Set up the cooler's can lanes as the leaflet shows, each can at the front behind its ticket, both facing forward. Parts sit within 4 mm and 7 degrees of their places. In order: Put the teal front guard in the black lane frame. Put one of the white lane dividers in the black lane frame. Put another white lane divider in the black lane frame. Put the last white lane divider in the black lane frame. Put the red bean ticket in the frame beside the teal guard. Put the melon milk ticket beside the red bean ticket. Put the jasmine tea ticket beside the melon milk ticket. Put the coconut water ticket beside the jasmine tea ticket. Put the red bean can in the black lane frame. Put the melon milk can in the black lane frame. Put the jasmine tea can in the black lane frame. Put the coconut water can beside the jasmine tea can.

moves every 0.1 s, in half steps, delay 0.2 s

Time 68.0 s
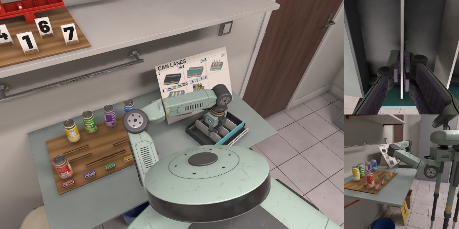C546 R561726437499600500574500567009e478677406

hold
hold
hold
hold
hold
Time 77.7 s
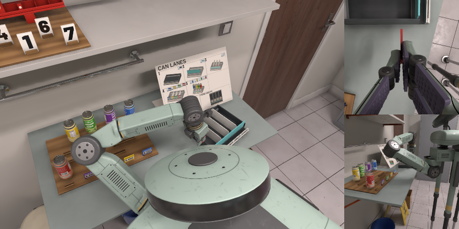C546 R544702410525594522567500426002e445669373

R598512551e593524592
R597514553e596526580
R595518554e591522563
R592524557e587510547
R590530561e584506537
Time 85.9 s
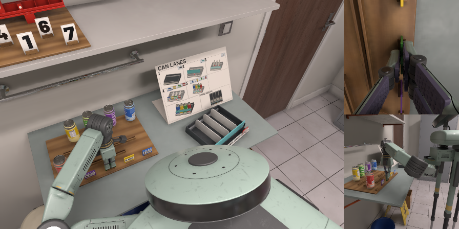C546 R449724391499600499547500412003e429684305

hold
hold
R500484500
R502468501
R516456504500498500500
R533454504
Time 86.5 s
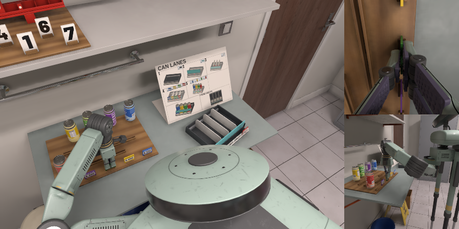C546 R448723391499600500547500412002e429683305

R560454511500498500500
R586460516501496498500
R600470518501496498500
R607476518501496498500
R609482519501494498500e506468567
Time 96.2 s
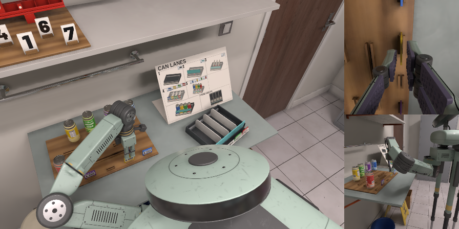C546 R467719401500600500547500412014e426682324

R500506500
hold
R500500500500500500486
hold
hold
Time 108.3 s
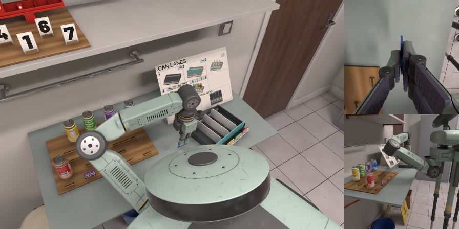C546 R528705410499600500552501415002e446666372

R603498501501486498500e580510582
R603506506501486498500e584510576
R596524514500486500500e580506559
R589538520501488498500e576524559
R575548523501490498500e561532552
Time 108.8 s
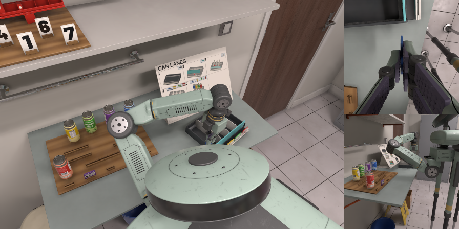C546 R555705411499600500562500422002e467667395

R558550522501492498500
R535544516
R516536508501498498500
R502522505
hold
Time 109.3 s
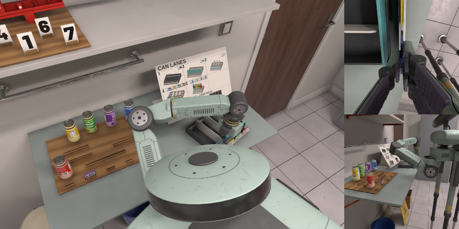C546 R572717415499600500568500426002e483672406

hold
hold
R500504500
R501508498
R501510498
R500512500
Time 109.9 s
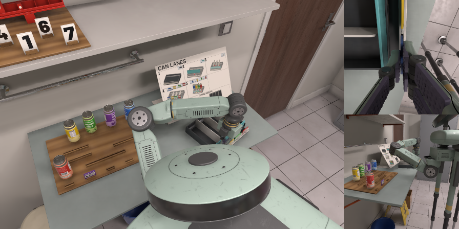C546 R572719416500600500568500427002e483673407

R497512501
R497512501
R500510500
R500512500
R500512500
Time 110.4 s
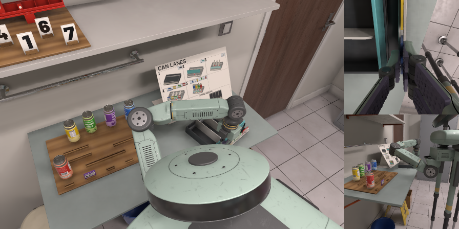C546 R571722415500600500568500427002e482675407

R500512500
R500510500
hold
hold
R500500500
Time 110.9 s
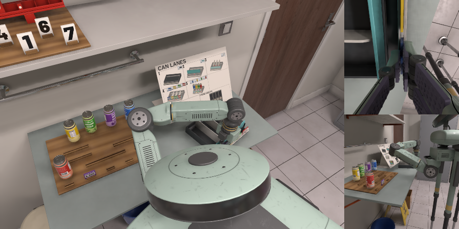C546 R572724415500600500568500427002e482675407

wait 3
R500500500500500500510
R500502500500500500508
hold
R500502500
hold
hold
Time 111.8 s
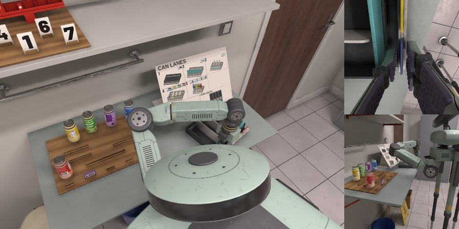C546 R572725415500600500568500427014e482676407

R500476500500502500500
R498448499500504500500
R486424497500510500500
R470414495500518500500
R446422490500522500500
R425436484500524500540
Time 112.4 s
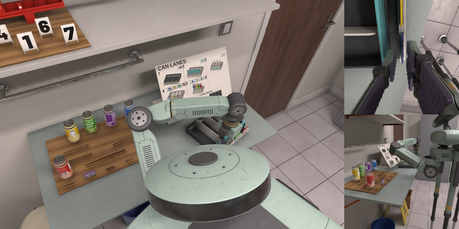C546 R570715415500600500565500424014e482672406

R405454478499528502540e431516473
R395470478499530502540e422526468
R395482478499530502540e415512448
R393484478499532502540e412498427
R393486478499534502539e416500422
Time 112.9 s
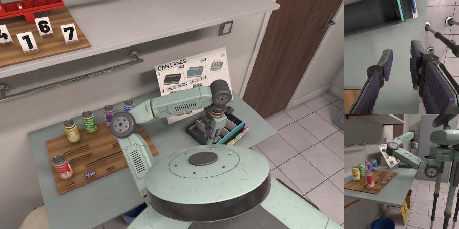C546 R550699411501600500546500411029e467673398

R390488479499534502500e420500413
R392492480499534502500e426496403
R392492480499536502500e432494392
R390494479499538502500e441496387
R394494480499538502500e453498389
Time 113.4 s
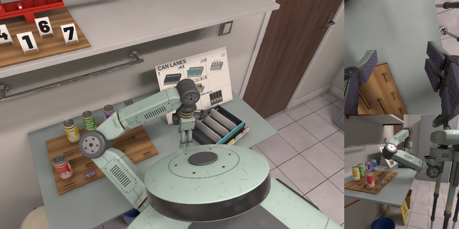C546 R521696406500600501517500401074e444673376

R392496480499538502500e461500386
R393496478499536502500e470502390
R393496478499536502500e479502393
R391496477499538502500e487500396
R393498478499536502500e495498402
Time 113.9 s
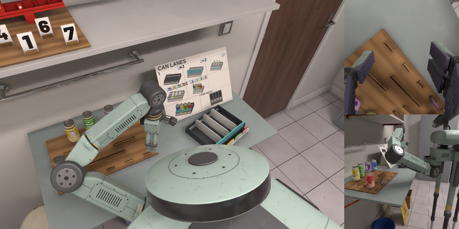C546 R492694400500600500482500402077e431673346

R395500478499536502500e504494407
R395500478500536500500e510492414
R393498478499534502500e515488422
R393498478501532503500e520486433
R391500477501532503500e517490444
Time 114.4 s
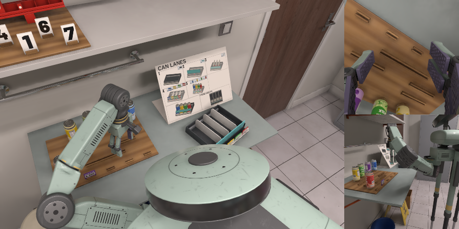C546 R463694394501600500449500414077e430673320

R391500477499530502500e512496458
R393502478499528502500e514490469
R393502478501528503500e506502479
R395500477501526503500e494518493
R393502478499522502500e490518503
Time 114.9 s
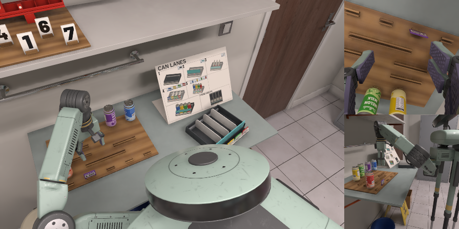C546 R433693388501600500427501432077e434671306

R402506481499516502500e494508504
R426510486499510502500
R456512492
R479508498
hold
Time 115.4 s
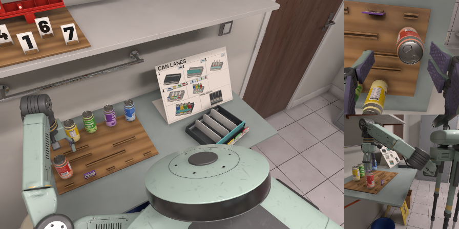C546 R408694382501600500416501446077e433674306

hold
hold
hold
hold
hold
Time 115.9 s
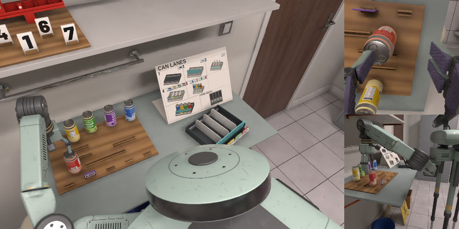C546 R405695382500600500416500446077e432675306

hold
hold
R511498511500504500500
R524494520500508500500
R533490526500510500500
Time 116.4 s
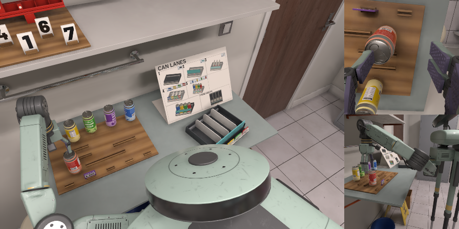C546 R405695382500600500416500446077e432675306

R532492523500510500500
R523502518500508500500
R513512510500506500500
hold
hold
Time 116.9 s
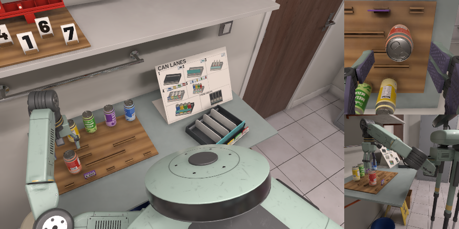C546 R413694387500600500412500453077e432674309

R500500500
hold
R500504500
R500518500
R500534500502498501500
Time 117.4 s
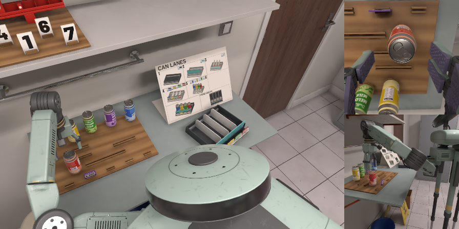C546 R413695387500600500411500454077e431675309

R500544500
R500546500
R500546500
R500540500
R500522500
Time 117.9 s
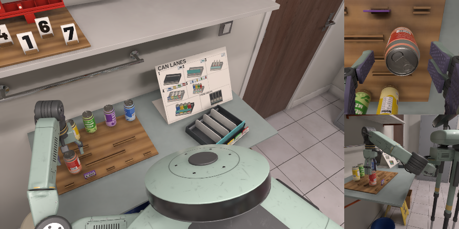C546 R413705388500600500412500453077e430680306

R500508500
hold
R500500500500500500467
hold
hold
hold
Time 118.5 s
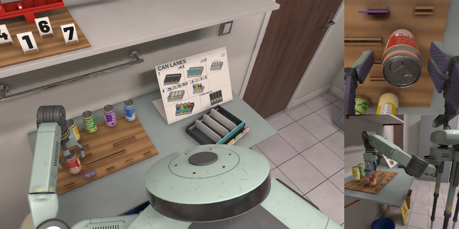C546 R413710387500600500412500453077e429683305

hold
hold
hold
hold
R500500500500500500492
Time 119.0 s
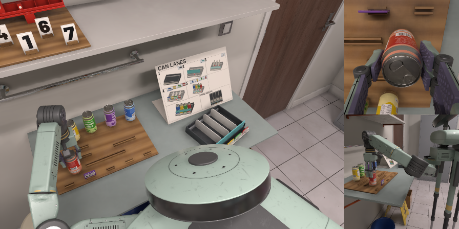C546 R413710387500600500412500453050e429683305

hold
hold
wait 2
R500484500
R502466501
R513452505500494500500e511464511
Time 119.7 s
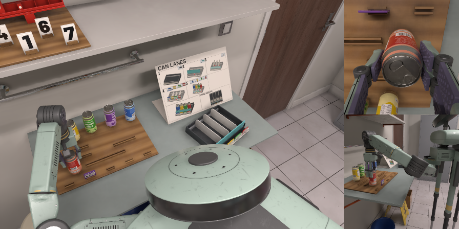C546 R413710387500600500412500453050e429683305

R527448508500486500500
R556454517500478500500
R582464527500472500500
R598476536500468500500
R601484537500464500500
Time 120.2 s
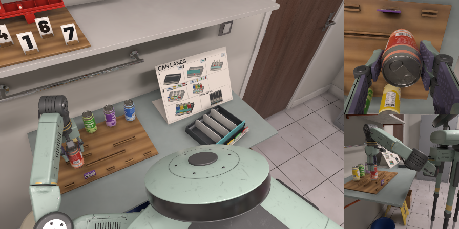C546 R419699389500600501417500445050e432675308

R596490535501464498500e522452521
R594490534501462498500e512466530
R591492535501462498500e500486543
R586494533501464498500e493498551
R584494533501462498500e492502555
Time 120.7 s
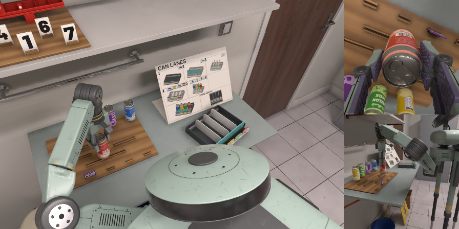C546 R446695399499600500439500421050e436664314

R583494530501462498500e495498556
R579494529501464498500e499496558
R576494530500464500500e499500564
R578494530500462500500e500502571
R578496530501462498500e506500569
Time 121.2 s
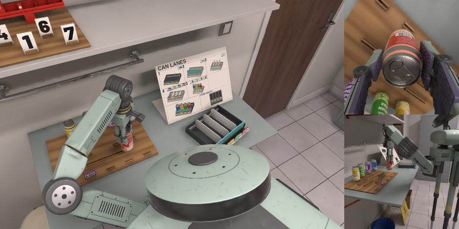C546 R468693407500600500469500405050e435663328

R576496530501462498500e515490562
R573496528500462500500e517492562
R575494529500462500500e517500571
R575496529501462498500e519506574
R571498528501462498500e520508574
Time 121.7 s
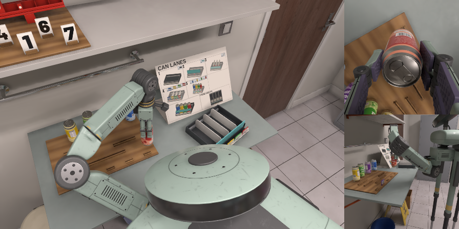C546 R489692415499600500504500400050e438661347

R572498530500462500500e527504575
R572498530500462500500e535494565
R575498529500462500500e539498565
R575496529503462499500e539508571
R574498531503462499500e544502564
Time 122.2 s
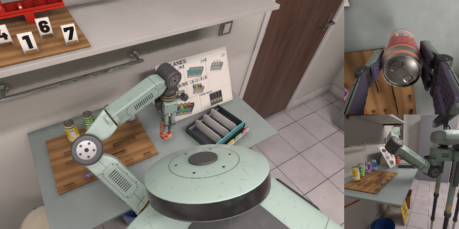C546 R508692423499600499538500408050e446661366

R572498530500462500500e547502561
R574498531500464500500e553500557
R578500532501464498500e557504558
R578500532501462498500e560500551
R578500532500462500500e563502552
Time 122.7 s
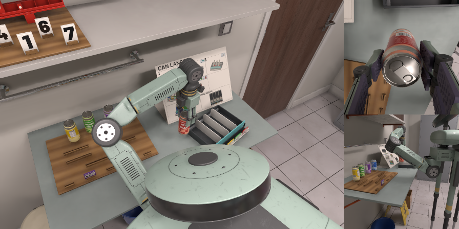C546 R529692431499600499568500427050e459662384

R579500533502464501500e568506550
R583500534502462501500e574498542
R584500537503462499500e578504541
R586500538501462498500e582510543
R592502540501464498500e591506535
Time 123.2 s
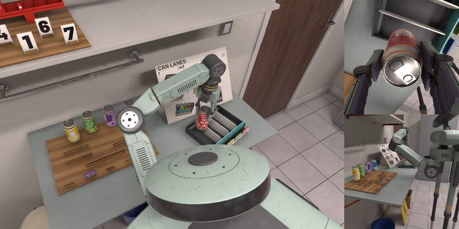C546 R550692440499600499589500455050e478662398

R597502542500464500500e602498525
R597500542502464501500e607500518
R597502542503466499500
R595504541503468499500
R576506532503476499500
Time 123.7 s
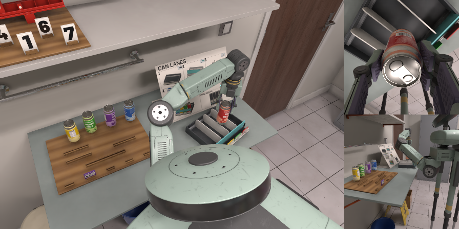C546 R575693450499600499599501487050e504664406

R553508523503484499500
R525504514
hold
hold
R498498499
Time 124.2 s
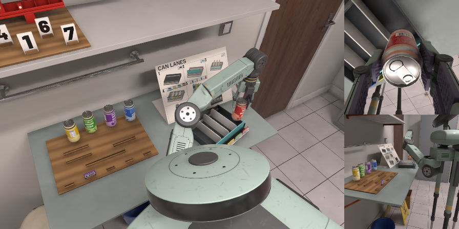C546 R593695457500600500600500507050e526666407

R500502500
R500516500
R498534499
R498546499
R500548500
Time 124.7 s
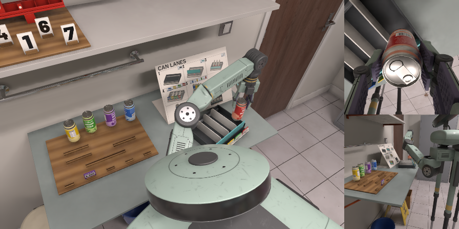C546 R593696458500600500600500506050e525667408

R500542500
R500534500
R500524500
R500516500
R500506500
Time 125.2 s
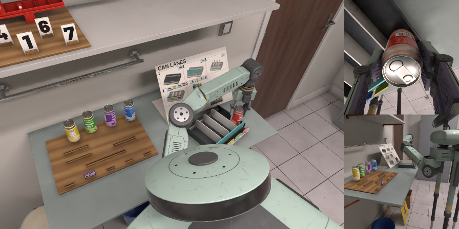C546 R593708458500600500600500506050e520671411

hold
hold
R500500500500498500517
hold
R500500500500500500500
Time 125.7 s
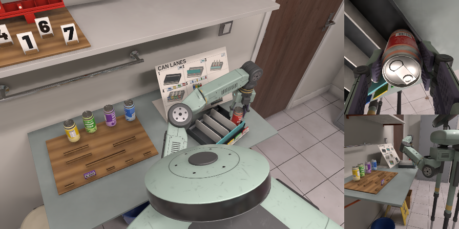C546 R593710458500600500600500506050e519672411

hold
hold
hold
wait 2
R500476500
R498452499
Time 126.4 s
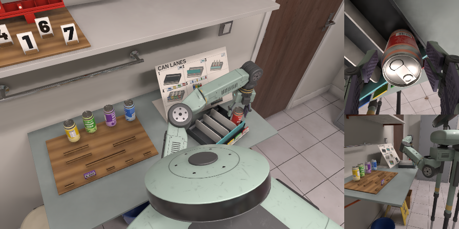C546 R593710458500600500600500507067e519672411

R497438497500502500500
R491438496500506500500
R468444494500512500500
R443454486500516500500
R415470480500520500500
